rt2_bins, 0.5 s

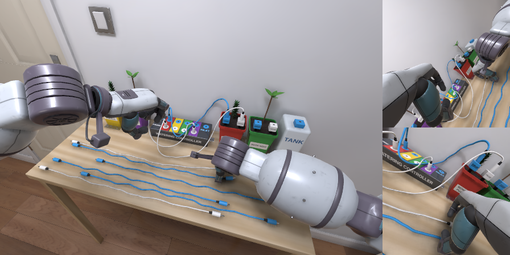R 776 -45 1, 0 0 -100, 100 -8 0, 24, tips 24 26 133, 25 88 135, 9 54 92. L 694 182 240, 34 1 -94, -82 48 -30, 13, tips 24 -35 133, 26 -82 135, 9 -55 92. Base. Camera 334 -27 578, 74 18 -65, 25 -97 2

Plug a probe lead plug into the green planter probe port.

0 121 128 128 128 128 128 208 128 129 128 128 128 128 128 128 128 128 128 128 128 128 128 228 128 128 128 128 128 128 128 128 128 128 128 128
